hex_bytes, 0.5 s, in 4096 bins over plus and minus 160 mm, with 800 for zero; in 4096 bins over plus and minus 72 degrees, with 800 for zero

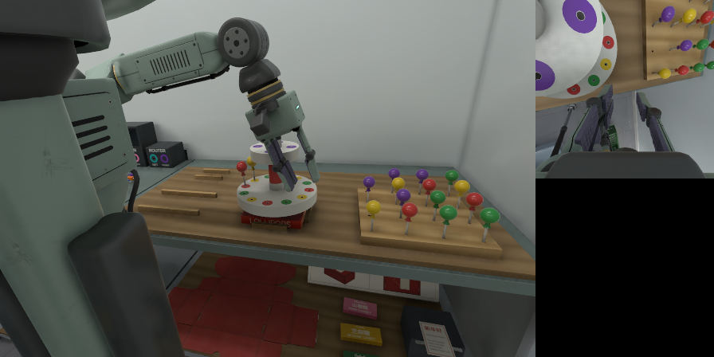R 52 186 467, 35 94 -3, 87 -34 -35, 38. Base. Camera 335, -2 38 93, 100 6 0

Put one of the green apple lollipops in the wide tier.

998D33A8981F8057B0AEB800800800
